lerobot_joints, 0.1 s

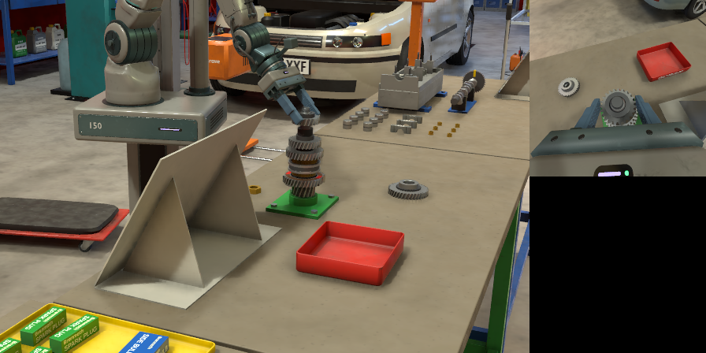R joints -56 25 10 128 12 -17 -13, 297 491 1020, 31 63 -71, 89 -45 -1, 63. Torso joints 593. Base. Camera 2010 658 1420, -94 -14 -30, -15 99 1
{"j1.pos": -55.5, "j2.pos": 24.9, "j3.pos": 10.1, "j4.pos": 127.8, "j5.pos": 11.9, "j6.pos": -17.4, "j7.pos": -13.0, "grip.pos": 57, "t1.pos": 592.6, "forward.pos": 0.0, "left.pos": 0.0, "turn_left.pos": 0.0}

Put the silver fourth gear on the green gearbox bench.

{"j1.pos": -56.9, "j2.pos": 20.3, "j3.pos": 8.6, "j4.pos": 126.9, "j5.pos": 13.3, "j6.pos": -12.2, "j7.pos": -14.0, "grip.pos": 44, "t1.pos": 592.8, "forward.pos": 0.0, "left.pos": 0.0, "turn_left.pos": 0.0}
